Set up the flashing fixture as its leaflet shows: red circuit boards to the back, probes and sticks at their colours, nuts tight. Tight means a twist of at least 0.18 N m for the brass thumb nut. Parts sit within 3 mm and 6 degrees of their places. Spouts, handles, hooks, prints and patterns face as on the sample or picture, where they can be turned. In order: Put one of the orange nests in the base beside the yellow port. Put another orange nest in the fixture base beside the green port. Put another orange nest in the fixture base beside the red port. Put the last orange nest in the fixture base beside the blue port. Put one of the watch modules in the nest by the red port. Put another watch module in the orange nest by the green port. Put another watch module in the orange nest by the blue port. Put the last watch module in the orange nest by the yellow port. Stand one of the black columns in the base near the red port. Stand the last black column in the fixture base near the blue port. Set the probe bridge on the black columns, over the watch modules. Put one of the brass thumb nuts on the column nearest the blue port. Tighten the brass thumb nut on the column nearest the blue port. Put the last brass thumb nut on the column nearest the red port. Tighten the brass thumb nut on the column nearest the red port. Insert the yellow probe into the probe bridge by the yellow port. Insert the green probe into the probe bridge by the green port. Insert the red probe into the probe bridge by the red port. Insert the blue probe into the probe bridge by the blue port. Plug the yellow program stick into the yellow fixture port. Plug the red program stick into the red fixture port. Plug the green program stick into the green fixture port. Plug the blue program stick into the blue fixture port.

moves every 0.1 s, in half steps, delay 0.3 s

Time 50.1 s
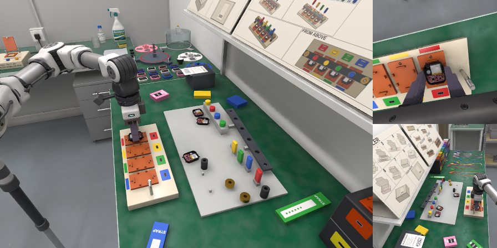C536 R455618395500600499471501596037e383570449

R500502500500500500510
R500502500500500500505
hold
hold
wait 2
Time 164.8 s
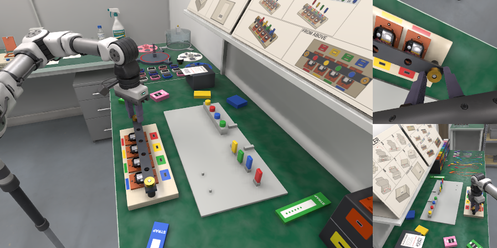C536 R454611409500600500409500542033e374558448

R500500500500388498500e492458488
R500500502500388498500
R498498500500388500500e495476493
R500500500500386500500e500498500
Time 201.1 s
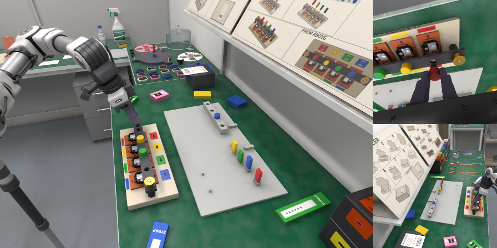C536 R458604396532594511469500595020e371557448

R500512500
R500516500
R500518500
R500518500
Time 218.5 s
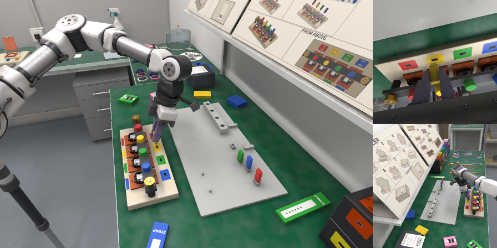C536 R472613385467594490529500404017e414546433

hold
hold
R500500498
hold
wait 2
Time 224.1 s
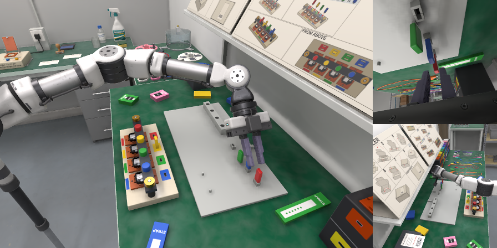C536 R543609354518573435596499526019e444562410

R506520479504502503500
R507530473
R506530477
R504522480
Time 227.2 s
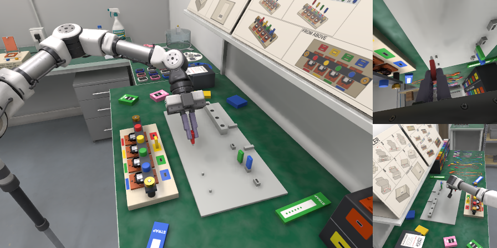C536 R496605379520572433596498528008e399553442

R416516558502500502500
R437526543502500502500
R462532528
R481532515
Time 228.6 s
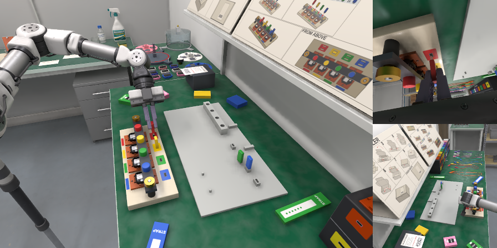C536 R470612397519574435596500529008e371555447

R500512498
R502518498
R502522498
R503526496
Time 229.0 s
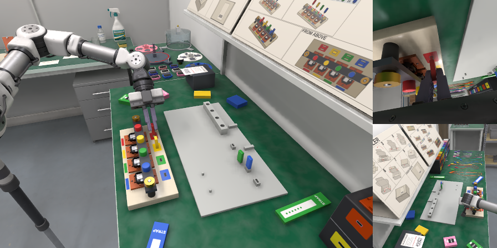C536 R470614397521574435596499530008e370555447

R503528494
R503528494
R503528494
hold
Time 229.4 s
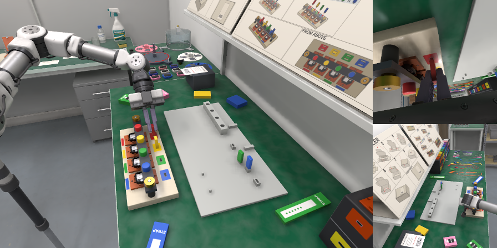C536 R470615397521573435596499530008e371556448

hold
R503520494500500500508
hold
hold
hold
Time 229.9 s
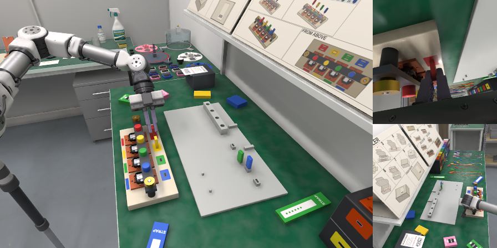C536 R470616397521573435596499530008e371557448

hold
hold
R498496500
R500490500
R500482502
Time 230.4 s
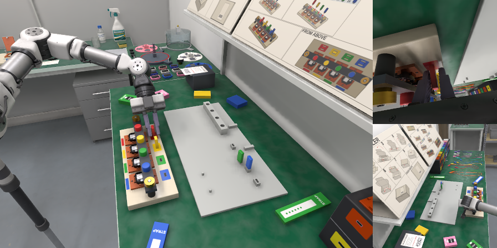C536 R470619396521573435596499529016e372557448

R496478509
R495476517
R494474523
R493472525e490498498
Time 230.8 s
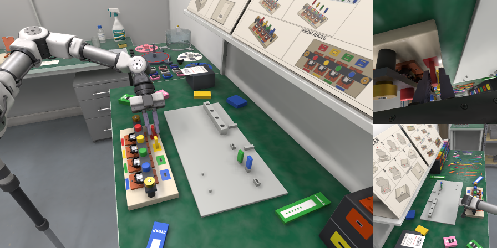C536 R470616397521573435596499529016e371556448

R500472520e496498499
R512474514
R528480503502498502500
R544486492502498502503
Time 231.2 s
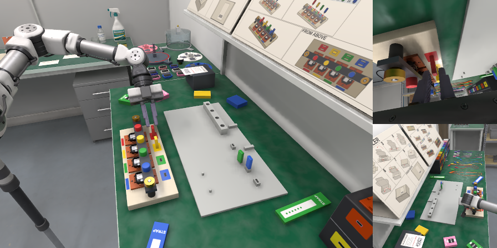C536 R469610402521573435596499530016e368555447

R567490478502496500500
R585494467504494501500
R599498457504494501500
R609500451504494501500
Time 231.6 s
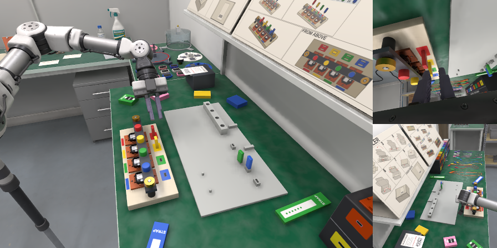C536 R476606401521574436595500531016e377552446

R613502448504494501500
R612502445504492501500
R612504445504492501500
R609506447504492501500
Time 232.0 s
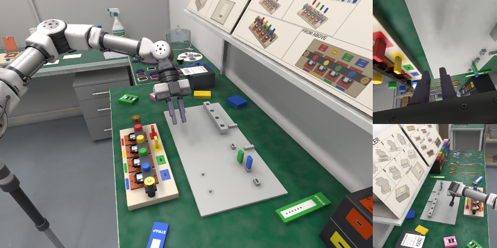C536 R498605392522576439594500534019e400551441

R599510449
R583512456502494498500
R561514466
R539514475502496500500
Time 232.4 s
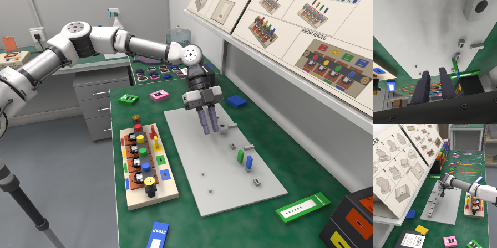C536 R522606380524578442592501539019e423552430

R521508488
R507502497
hold
hold
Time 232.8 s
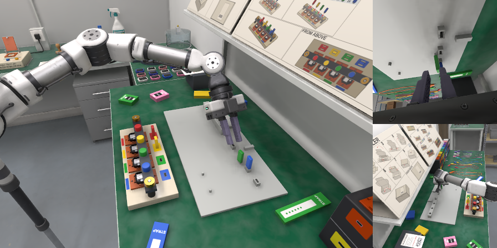C536 R534609373525578443591501541019e432554423

hold
hold
R500502500499504496500
R500502498499508494500
R503504496499510496500
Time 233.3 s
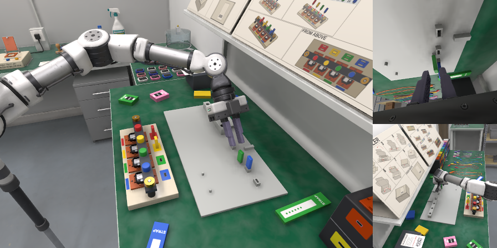C536 R534609373526579444591500542019e431554423

R505506493500508500500
R506512489501504504500
R506514487503502505500
R507520485
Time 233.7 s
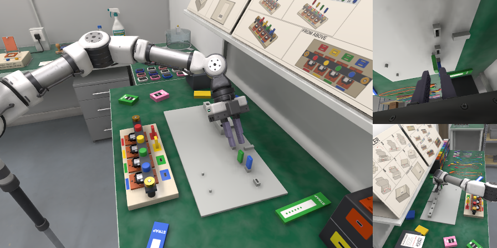C536 R535610373525577442593498537019e433557423

R508526481
R507526483
R504520487
R501510492
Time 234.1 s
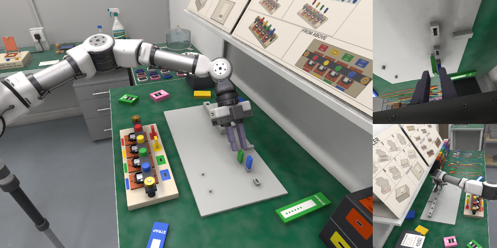C536 R536613370522579442594500535019e436559420

R501502496
hold
R500500500500500500487
hold
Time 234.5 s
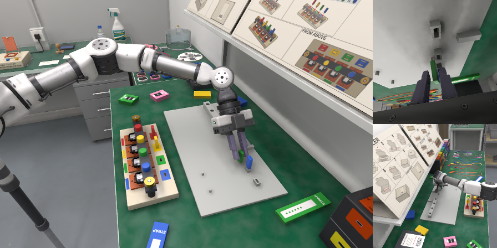C536 R537617367522579442594500535019e437560419

hold
hold
hold
hold
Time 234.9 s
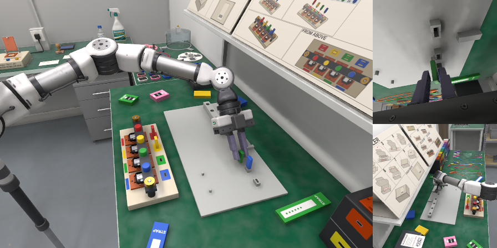C536 R537617367522579442594500535009e437560419

hold
hold
R500488500
R496476499
R488470500
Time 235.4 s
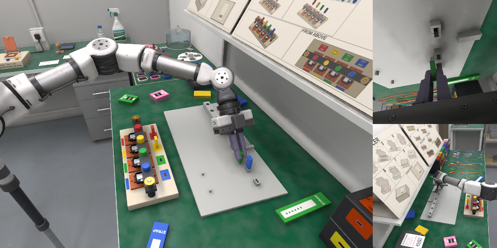C536 R537617367522579442594500535008e437560419

R477470502
R455470504500502500500
R428472503500504500500
R402476502500504500500
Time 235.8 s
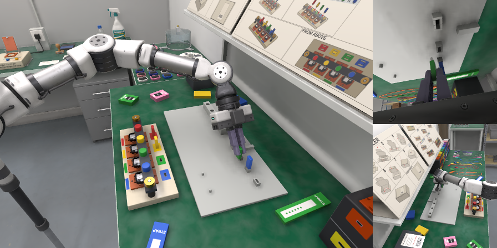C536 R534611367522579442594499535008e434556421

R384480503500504502500
R373486505498506502500
R371490505e397492552
R377494504498504502500e400508549
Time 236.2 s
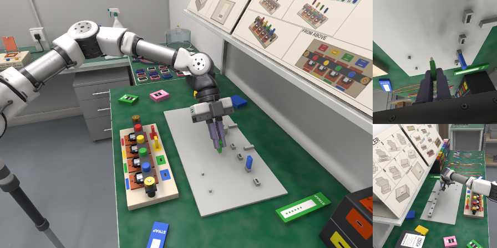C536 R514606368521579442594499533008e418547431

R387498504500506500500e408506538
R410510502500506500500
R435524500
R463534501
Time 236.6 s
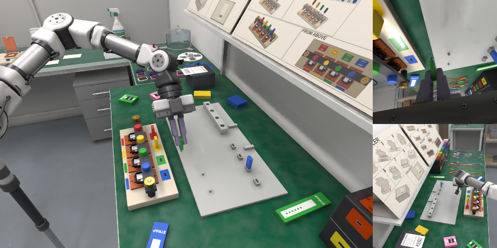C536 R488604369519579441595499530008e396546441

R482534501
R494520501
hold
R500500500
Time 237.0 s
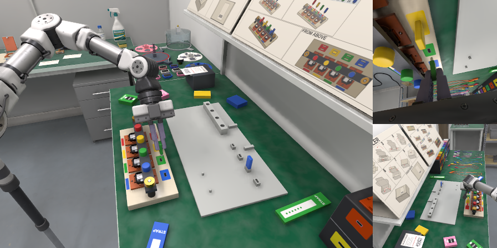C536 R478611369518578441596499529008e389547443

hold
R500502500
R500508500
R500516500
R500516500
R500512500
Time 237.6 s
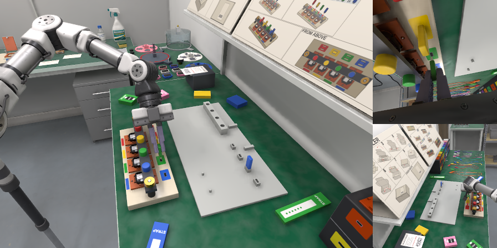C536 R478612369518579441596499529008e389548443

R500512500
R500518500
R500522498
R501528496
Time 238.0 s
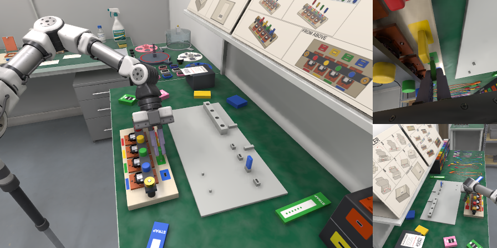C536 R478614369518578441596499529008e390549444

R501528494
R501528494
R501528494
hold
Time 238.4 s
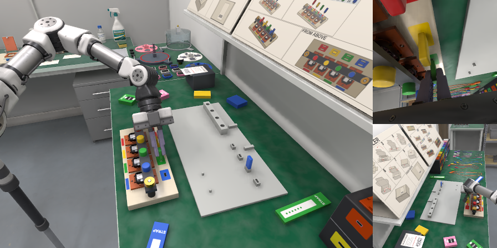C536 R478615369519578440596499529008e390550444

hold
R501520494500500502507
hold
hold
hold
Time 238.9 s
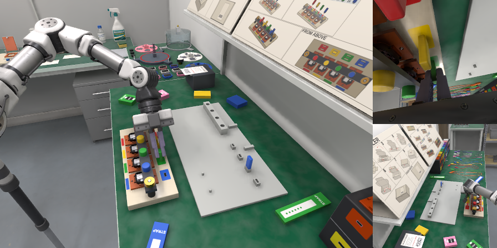C536 R478616369519578440596499529008e390550444

hold
hold
R500492502
R500486500
R499478504
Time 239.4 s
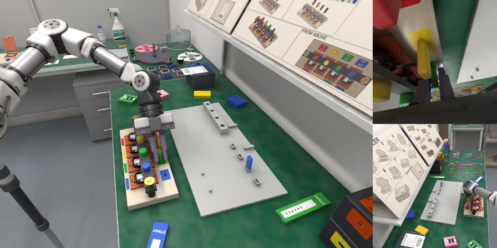C536 R479619368518578440596500529015e391551444

R496474511
R494472519
R495470526500502498500
R498470524503504496500
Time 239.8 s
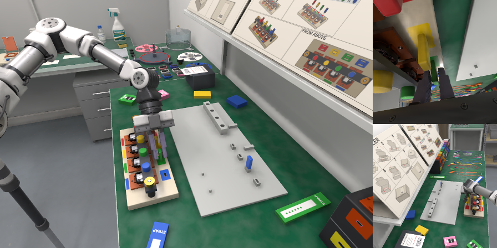C536 R478615369518578440596500529015e390549444

R507470520507506493500
R520476512512514488513
R536480503519522483500
R554486496527532476500e554496485
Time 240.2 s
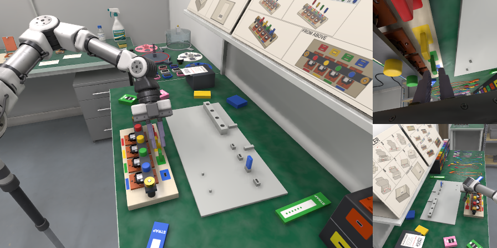C536 R478609373519579441596497527015e386547444

R572490487536542468500e572514485
R585494481541550467500e588508473
R591496478545554468500e595492458
R592496476548556470500e598504455
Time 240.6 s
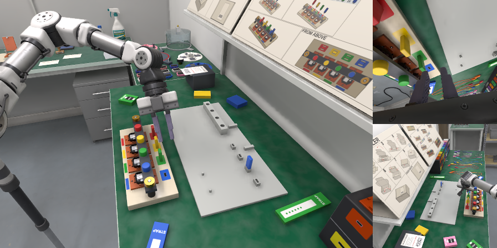C536 R487605374521585451598480506028e397546441

R592498474550558473500e597506447
R594502475549558476500
R594502475550558481500
R588502475550556485500
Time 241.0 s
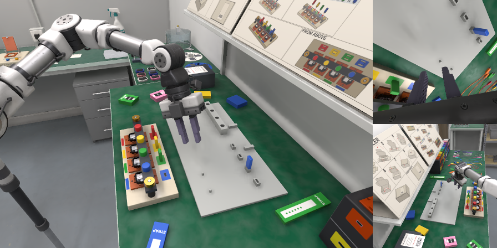C536 R506604369525593472583465457028e418547431

R579504480545552488500
R566506484538542493500
R551508489527530495500
R532506494517518497500
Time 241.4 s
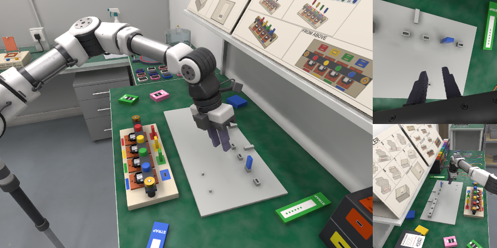C536 R526604364530595494551479417028e435545415

R512504500
hold
R500500500500500500500
R500500500
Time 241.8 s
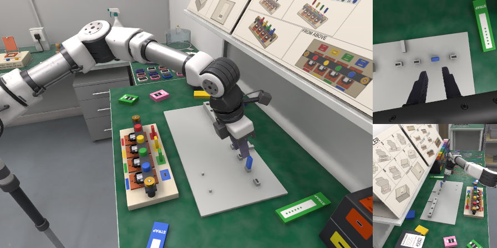C536 R535606362532595505533494406028e441546408

hold
R504502501502502498500
R513502498508508499500
R518510499510510500500
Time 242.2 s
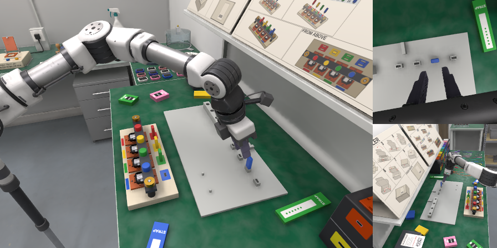C536 R535606362532594505533494406028e441546408

R520524500508508499500
R520534504504506501500
R516538503
R513536504
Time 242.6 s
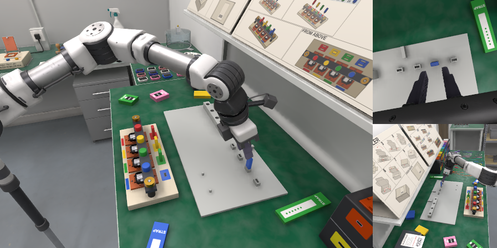C536 R538608362533594508528499404028e444547405

R512530502
R508520501500500498500
hold
R500502500
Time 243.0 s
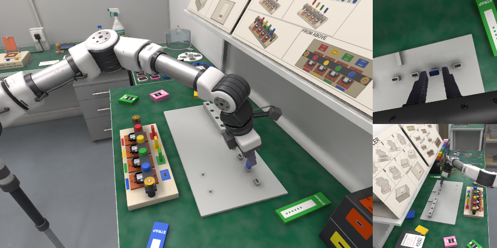C536 R542615363533594509526500403028e446552403

hold
R500500500500500500483
hold
hold
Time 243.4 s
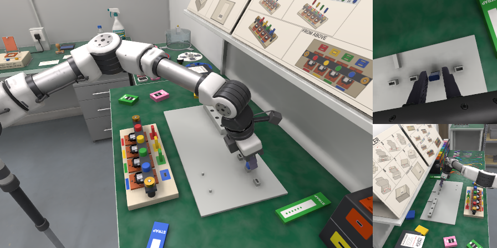C536 R542617363533594509526500403028e446552403

hold
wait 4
R500488500
R498474500
R490464498
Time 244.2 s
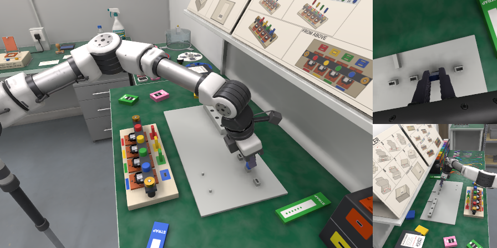C536 R542617363533594509526500403017e446552404

R478462498
R452466497500498502500
R424474494e463486546
R398482489e454498561
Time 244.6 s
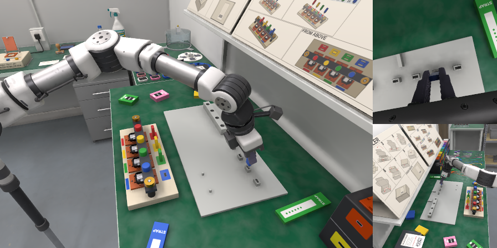C536 R541611362534594509526500403017e444548404

R382486489500498500500e449506566
R374490487500498502500e448508562
R372494487498498502500e451516556
R376500487e453510548
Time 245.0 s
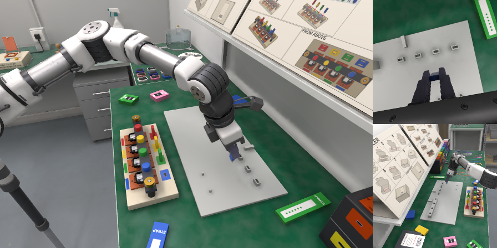C536 R523606361533594509527500404017e435546416

R386506489500498502500
R408518491
R434528494500498502500
R462534497
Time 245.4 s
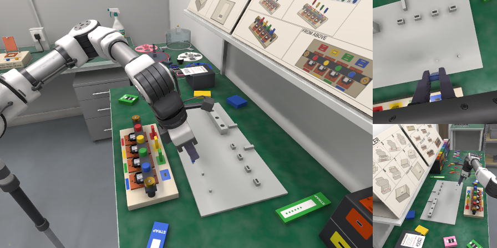C536 R496605358534594509528499404017e424547427

R482534497
R494522497
R498508500
hold
